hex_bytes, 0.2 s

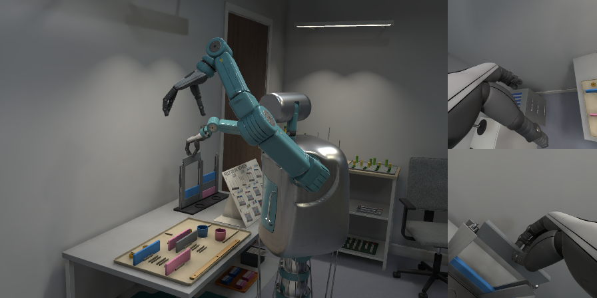R -161 450 2173, -8 99 12, -90 -12 42, 4, tips 17 39 122, 22 59 124, 4 58 122. L -121 125 1289, 0 100 0, 99 0 15, 96, tips 15 12 123, 21 -106 124, 4 -106 125. Base. Camera 750, 1 18 98, 100 -4 0

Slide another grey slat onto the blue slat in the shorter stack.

81E7F8834800800800FFF800800800800800800800800800800800800800800800000800800800800800800800800800800800800
